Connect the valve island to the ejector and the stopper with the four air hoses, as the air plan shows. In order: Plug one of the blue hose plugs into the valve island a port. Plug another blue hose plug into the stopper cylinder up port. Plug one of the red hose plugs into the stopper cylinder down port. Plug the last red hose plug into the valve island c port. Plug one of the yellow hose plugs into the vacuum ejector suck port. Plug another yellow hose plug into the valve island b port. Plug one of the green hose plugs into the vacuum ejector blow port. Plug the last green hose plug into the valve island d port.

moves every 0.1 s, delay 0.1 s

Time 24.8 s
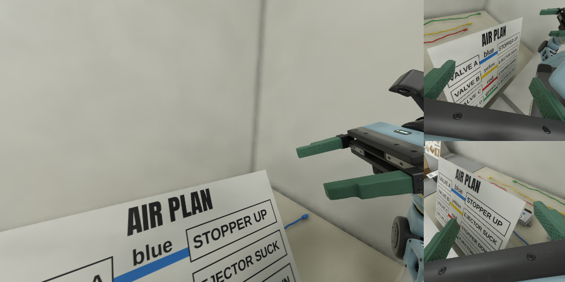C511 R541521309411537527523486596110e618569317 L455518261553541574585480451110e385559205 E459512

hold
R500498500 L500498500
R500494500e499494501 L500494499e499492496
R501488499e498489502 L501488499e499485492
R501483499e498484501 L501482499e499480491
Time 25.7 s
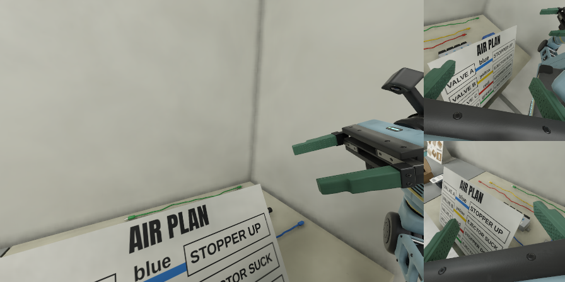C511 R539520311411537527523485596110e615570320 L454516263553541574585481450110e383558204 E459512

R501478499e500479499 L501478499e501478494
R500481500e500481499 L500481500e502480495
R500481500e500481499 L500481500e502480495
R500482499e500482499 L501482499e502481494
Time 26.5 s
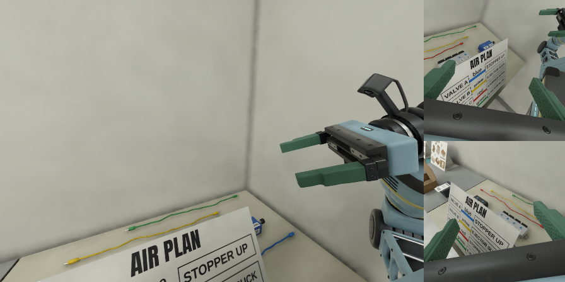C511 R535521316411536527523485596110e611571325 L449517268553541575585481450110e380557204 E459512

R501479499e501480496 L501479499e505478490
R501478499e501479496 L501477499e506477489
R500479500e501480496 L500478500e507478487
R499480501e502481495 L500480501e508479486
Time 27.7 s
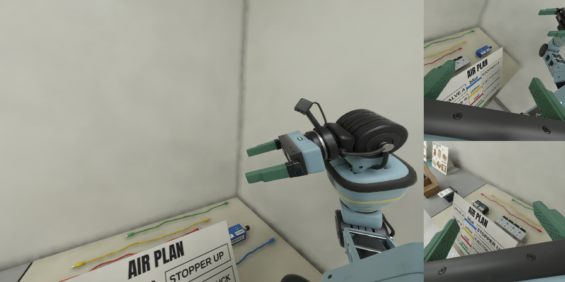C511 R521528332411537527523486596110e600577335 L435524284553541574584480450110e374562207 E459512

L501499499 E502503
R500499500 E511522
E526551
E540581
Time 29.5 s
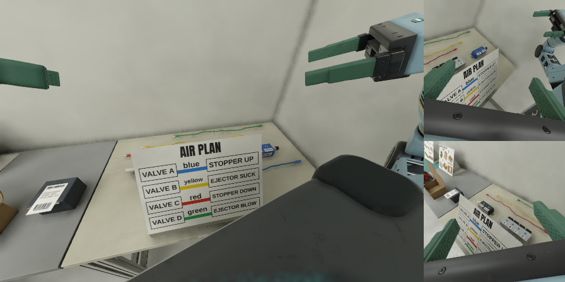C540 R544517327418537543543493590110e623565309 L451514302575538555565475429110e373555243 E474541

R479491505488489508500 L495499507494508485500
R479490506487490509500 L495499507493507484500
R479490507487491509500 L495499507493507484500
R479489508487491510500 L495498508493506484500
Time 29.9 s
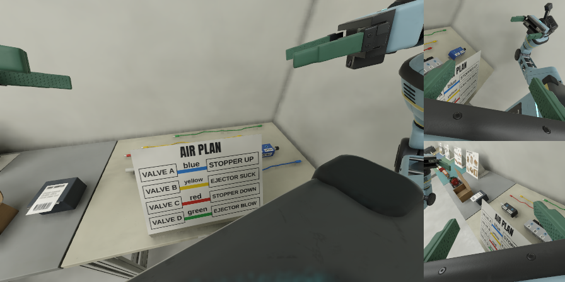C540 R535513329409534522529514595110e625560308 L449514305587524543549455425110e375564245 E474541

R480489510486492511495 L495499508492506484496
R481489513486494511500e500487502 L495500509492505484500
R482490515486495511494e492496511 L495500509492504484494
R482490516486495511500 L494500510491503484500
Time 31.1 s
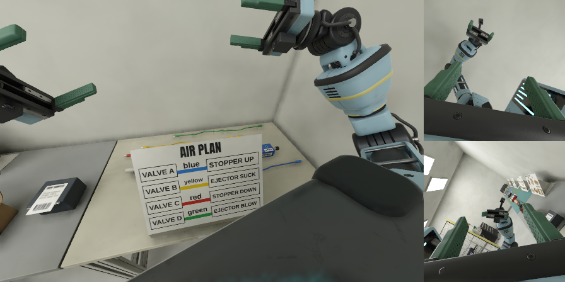C540 R512502353401488497489574566081e610563323 L442515318590471534491413451093e386586247 E474541

R488502533485505511494 L496505515488497487497
R488504535485506510500 L497505516487496487500
R488506535485506509493 L498506516487495488496
R489509535485506509500 L498507516487495488500
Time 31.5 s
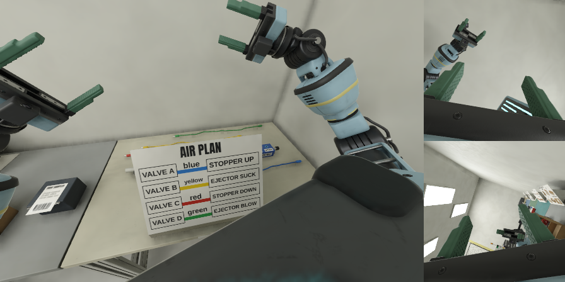C540 R506502367404473507479585549069e604568326 L440518325581461544474409467086e387591244 E474541

R489511536485507508493 L498507516486495488496
R489514536485508507500 L499509517486494490500
R488516535484509507493 L499509518485493491496
R487521534484509505500 L500510518485493491500
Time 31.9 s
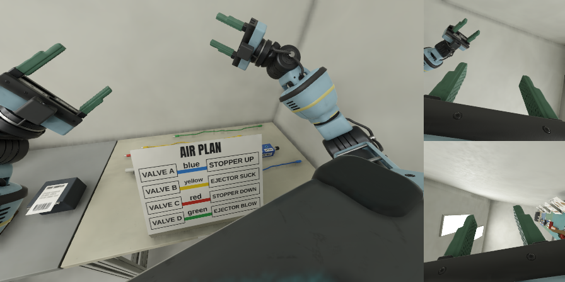C540 R501507383409465524472591530055e599570329 L439521332569458559460410483078e385590241 E474541

R488522532485509504494 L501510518485492492497
R490521527487509502500 L502510516487493494500
R491518520489507501500 L501509512490494495500
R493518517490506501500 L501509511490495496500
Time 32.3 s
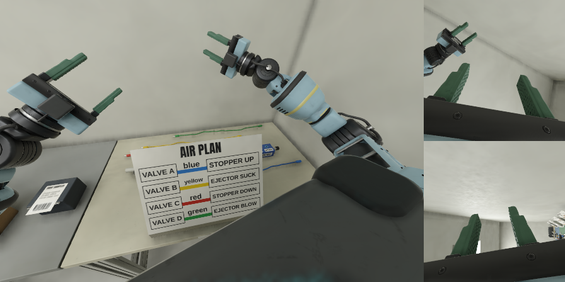C540 R495516397416467543469594513042e598564331 L440525340557464574450414496071e374575237 E474541

R492520517490506500500 L501509512489495496500e490450500
R491522518489507499500e496470504 L500510514489494496500e496458504
R489527518488507499497e491475506 L502513515488493497500e500461507
R485534516486508497500e487474507 L503515517486492497500e504458510
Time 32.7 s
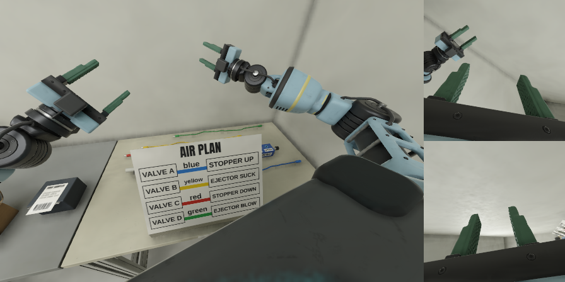C540 R491525405421474555469595501042e598551333 L439529345547471583443418504071e370554237 E474541

R484536514485508496500e484473507 L504516518484491497500
R482539509484508494500e480473507 L504516519484490497500
R482542505483507492500e478475507 L505519520483490498500
R482542499484506491500e477474505 L506518520483491498500
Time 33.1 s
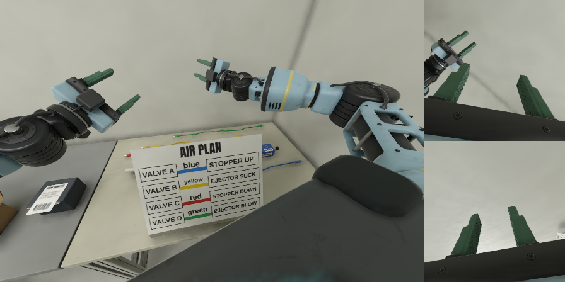C540 R484541411427492568473595483039e591540336 L440536353534489593438423513071e373537243 E474541

R482544495485506490500 L505520519483491499500
R482540489486505489500 L507520519483490500500
R483541484486503488500 L507522519483490500500
R486537482487502488500 L508519518485492501500
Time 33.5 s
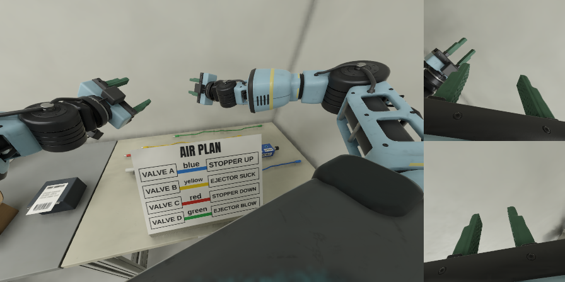C540 R477559409434518573485592464039e581530338 L442544362520512597433429522071e383521251 E474541

R490530483489501489500 L507516515487493501500
R493521487493501492500e485490500 L505512510490495500500
R495513491496500495500e492498501 L503508505494497500500
R497507495497500497500e496499501
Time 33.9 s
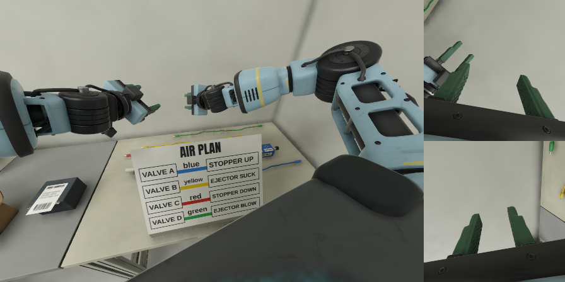C540 R472573402441539570498587450039e572523338 L445551368510530595431434528071e394511258 E474541

R499501499499500499500 L501501501
L500499500
R500498500
hold
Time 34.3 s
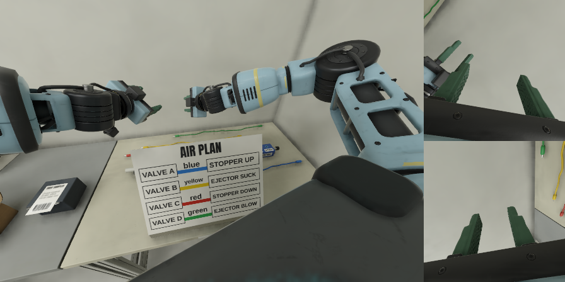C540 R472574400441542569501585448039e571523338 L445552368509532594431434529071e396510259 E474541

hold
B502500497
B508498486
B517496472
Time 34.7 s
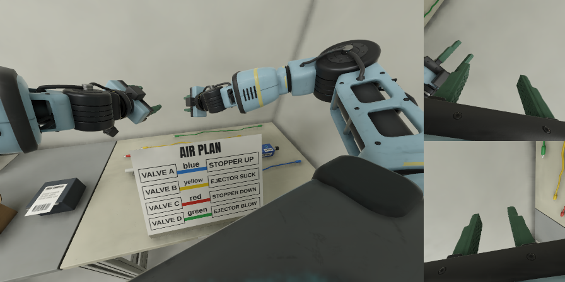C540 R472574400441542569500586448039e571523338 L445551369509532594431434529071e396510258 E474541

B526495458
L500503505499500500500 B534493446
B540491436
B542490431
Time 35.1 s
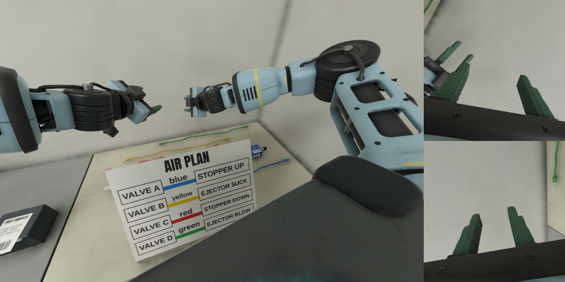C540 R472574400442542569500585448039e569523338 L445552369509532594431434529071e396510254 E474541

B543490429
B543490429
B540490433
B536492441
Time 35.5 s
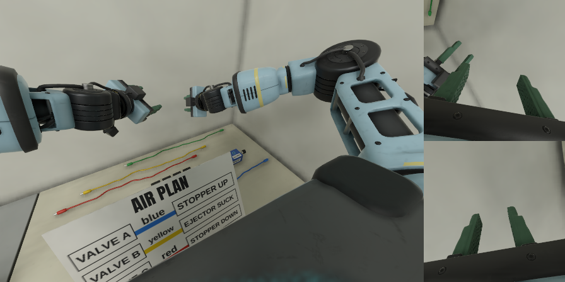C540 R472574400441542569500585448039e569523337 L445552369509532594431434529071e396510254 E474541

B530494451
B522495463
B513497478
L501498497 B505499492
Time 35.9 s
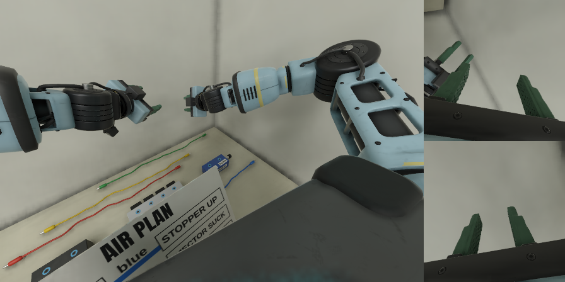C541 R472574400441543569501585448039e571523337 L445552368509533594431434529071e396510256 E474541

hold
hold
hold
hold
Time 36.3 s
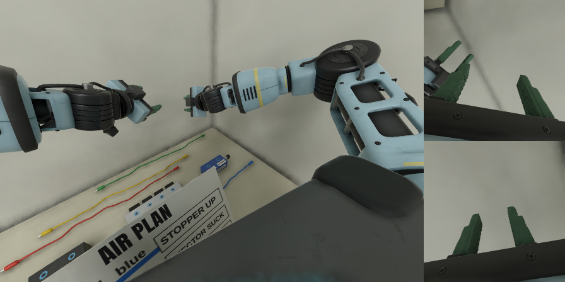C540 R472574401441542569500586448039e571523338 L445551369509532594431434529071e396510259 E474541

hold
hold
hold
E503501
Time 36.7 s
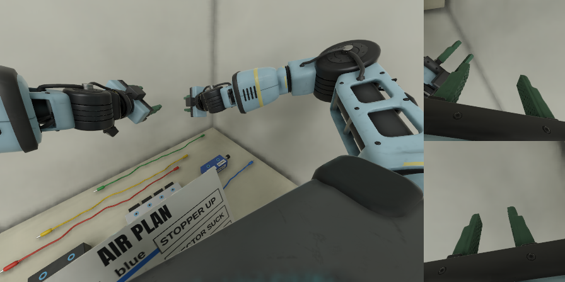C540 R472574400441542569500585448039e571523338 L445552369509532594431434529071e396510259 E474541

E521509
E550523
E581537
E599545
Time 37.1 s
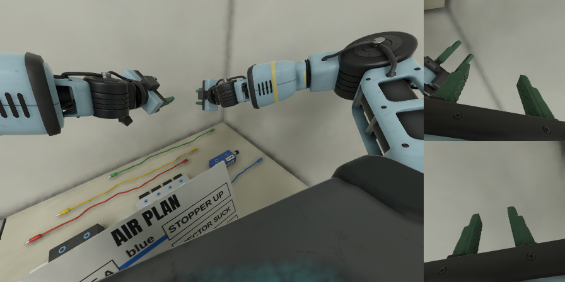C544 R492573403450542576494585448039e583522329 L462551375520532592435434538071e400509272 E481545

E597543
E574533
hold
hold
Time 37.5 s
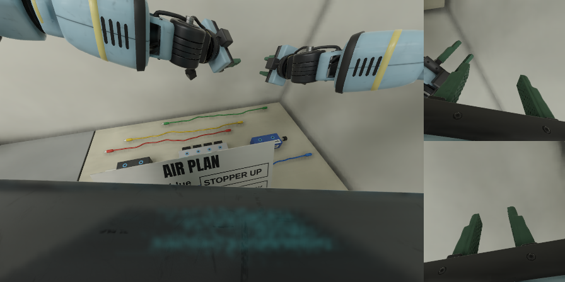C554 R557571396483542589475585454039e613520293 L518548381554532578454434559071e422507310 E503554

hold
hold
hold
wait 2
L499502499498499501500
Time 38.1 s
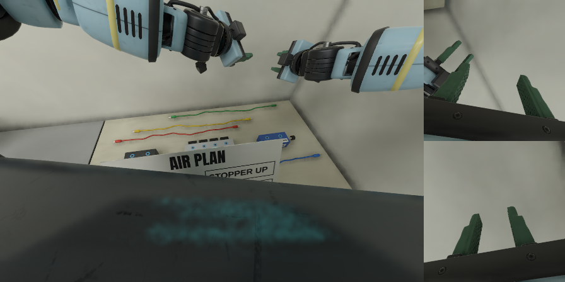C555 R563570395486542589473585455039e615519289 L524548381557532576456434561071e425506313 E506555

L498504498497497502500
L496506496494494503500
L494509494491492504500
L493511492489490505500
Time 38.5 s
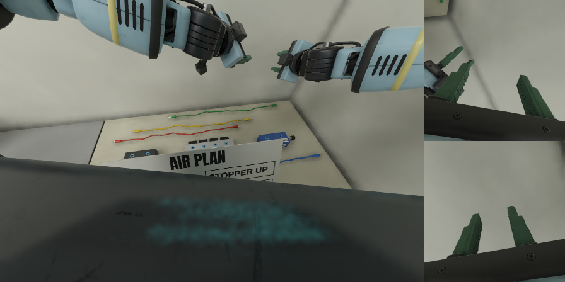C555 R563570394486542589473585455039e615519289 L522550380551539577454437563071e427503312 E506555

L492514490487489506500
L490516489487489507500
L489516487487489507497
L488518485486489507500
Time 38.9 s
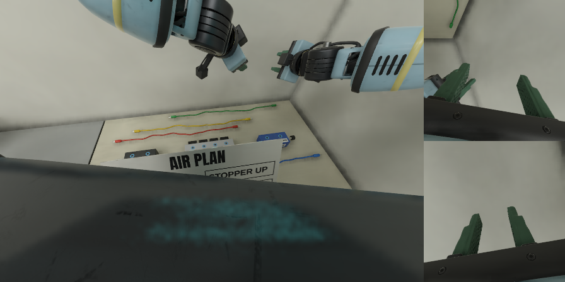C555 R563570395486542590473585455039e615519289 L518556375534557575448445566069e433496308 E506555

L487519484486489507500
L487520483486490508500
L486520482486491508496e509497498
L485522480486491508500e508500500
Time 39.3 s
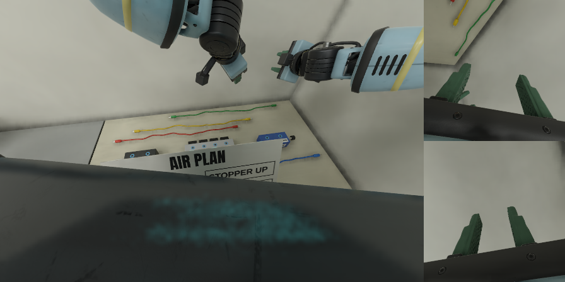C555 R563570394486542590473585455039e615519289 L513564368516575564443454568064e437494307 E506555

L485523478486491508500e506503502
L485524477486492508500
L483526477486493509496
L483526476485493509500
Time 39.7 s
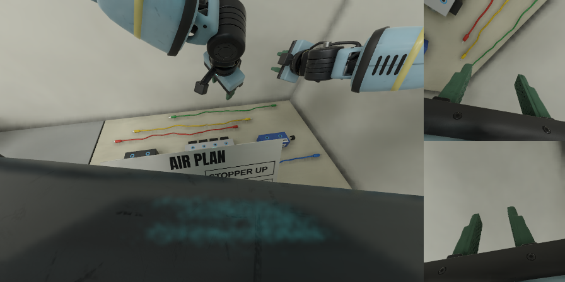C555 R563570395486542590473585455039e615519289 L506575358499588548439462569060e440495308 E506555

L482527474485493509500
R500500500 L482528473485493509500
L481528473485494509496e505512507
L481529473485495509500e505513507
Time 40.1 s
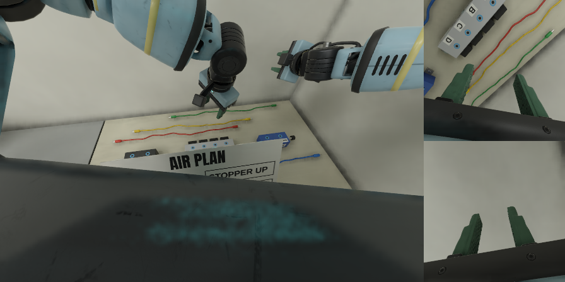C555 R563570395486542589473585455039e615519289 L498587346483595526436470571056e442500311 E506555

L481530472484496509500e504517509
L481531472484497509500
L481531472484497509500
L481531472484498509500
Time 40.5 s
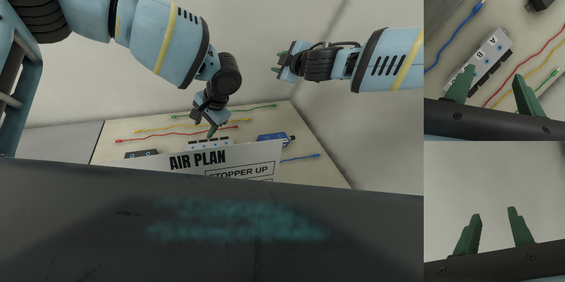C555 R563571395486542589473585455039e615520289 L490600334470595502436478573056e443507315 E506555

L481532473484499509500
L482532474483500508500
L484531477483500507500e497538511
L485528480485501506500e496537509
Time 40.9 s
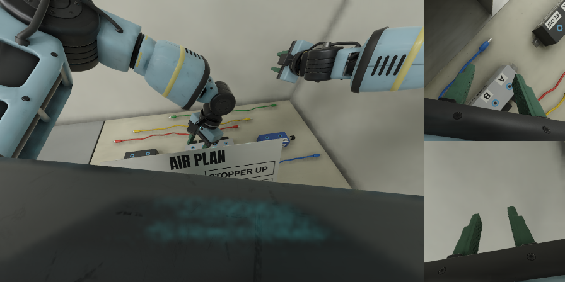C555 R563570395486542589473585455039e615519289 L482614322458588478437489577056e444520319 E506555

L488524484487502504500
L492517490491501503500
L496511494495501502500e498517502
L498505497497501501500
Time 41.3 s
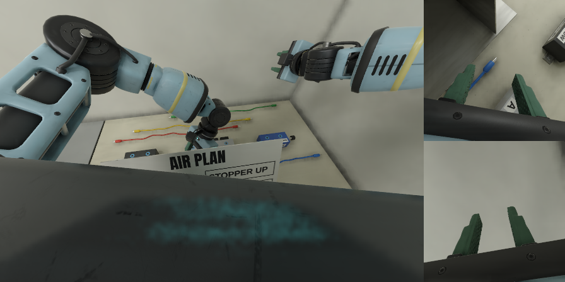C555 R563570395486542590473585455039e615519289 L477624316452580464438499579056e443533322 E506555

L499501499499500500500
hold
hold
L499507498500500501495
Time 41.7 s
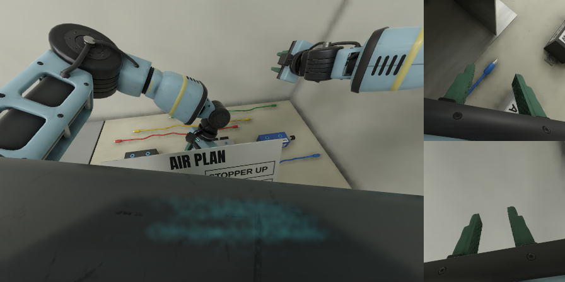C555 R563571395486542590473585455039e615519289 L477625315452579463439500579056e443536323 E506555

L496515496499500501489e499514502
L493525493498501502500e497525502
L491531491498501503500e496534501
L493530492499501502500e498530499
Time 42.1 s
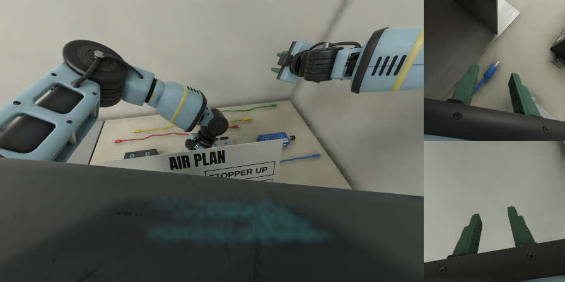C555 R563571394486542589473585455039e615520289 L475633312449577461439500579045e442542323 E506555

L496524494
L498516497500500501500
L499510499500500501497
hold
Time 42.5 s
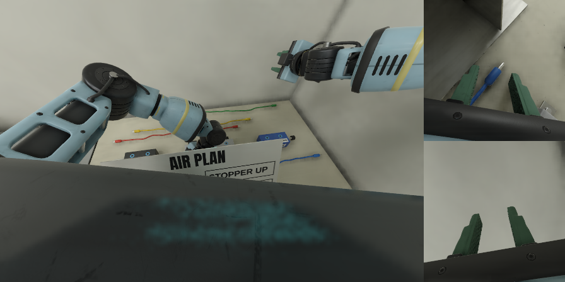C555 R563570394486542590473585455039e615519289 L473642310448576461440499580044e442552323 E506555

L500501500
L500500500500500499460
L500500500500500499460
L500500500500500500472
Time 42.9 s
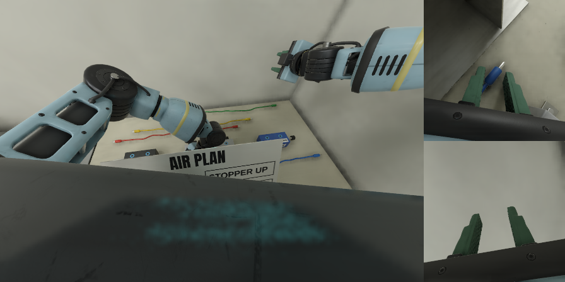C555 R563570394486542590473585455039e615519289 L473643310448576461440500580021e442553323 E506555

hold
hold
hold
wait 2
R502500498500502500500 L500497500498501498500
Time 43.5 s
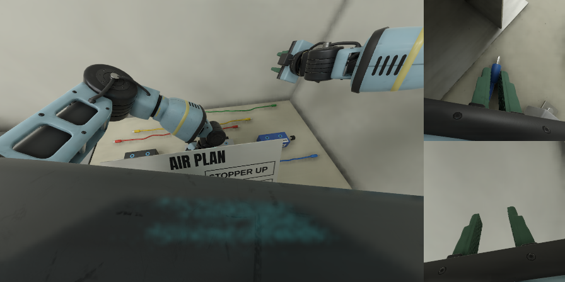C555 R563570394486542589473585455039e615519289 L473642310448576461440500580013e442553323 E506555

R504500496500505499500 L501492500496501496500
R507500492501509498500e503503499 L503485502494502493500
R510501488500512498500e504507499 L504480503492504490500
R514503485499515497500e502504500 L505476503490504488500
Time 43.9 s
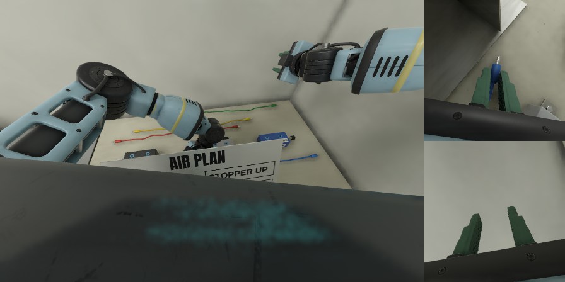C555 R564570392493542591471586458039e616520289 L474639310452577458442508581013e439551323 E506555

R515502483499517496500e496497502 L505474504489504487500
R516506482497518496500 L505476505489505485500
R516505481496518496500 L506477507490505484500
R516508479494517496500 L505480507491505484500
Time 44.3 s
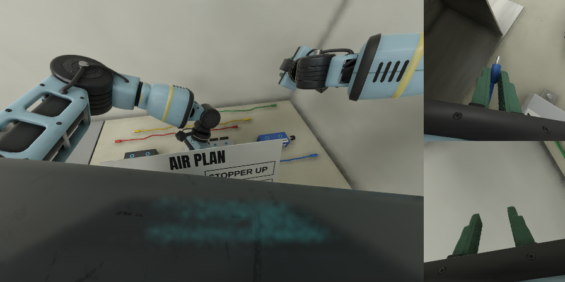C555 R571572385518544588466587464039e615520289 L476628312465578448451532581013e431548323 E506555

R518509478492517495500 L505481507492505484500e484498498
R518511478491516496500 L506483508493504483500e485498498
R517513477489514497500 L506485509494504482500e486501497
R517515476487512497500 L505487510495504482500e486503497
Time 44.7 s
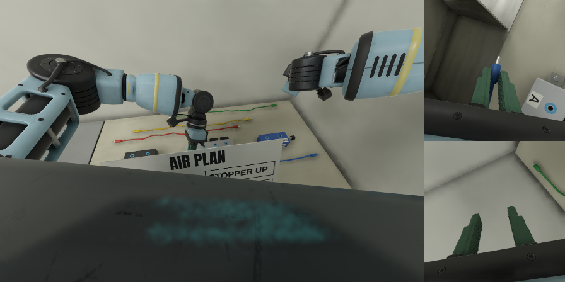C555 R579575375541551576463585463039e612518291 L478620316481578441468552579013e424547322 E506555

R517515476486511498500 L505487510496504482500
R516519476484509499500 L505490510497504482500
R515518477483506500500 L505491511498504482500
R514518478482503501500 L504493511499504481500
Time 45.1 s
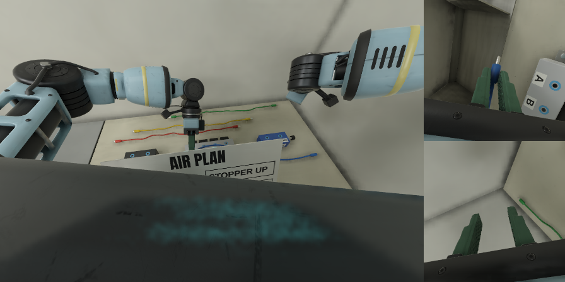C555 R586582365554563556459578452039e612518291 L481615320498577436490563577013e417549320 E506555

R513519479481501501500e506501496 L503495511500504481500
R511518481482499501500e507504496 L503497511501503482500
R510517483483497502500e511513495 L503498511502503481500
R510517484482496502500e511514495 L502500512504503481500
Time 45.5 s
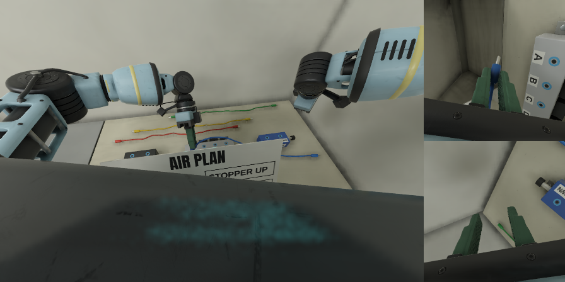C555 R592590355554576535457561433039e615519289 L482612325516575435513563576013e412553318 E506555

R510518484482495502500e507510497 L501502511505503482500
R508517486483493502500e505506498 L501504511505502482500
R507515487484492502500 L500504511506502482500
R507515487484492501500 L500506510508502482500
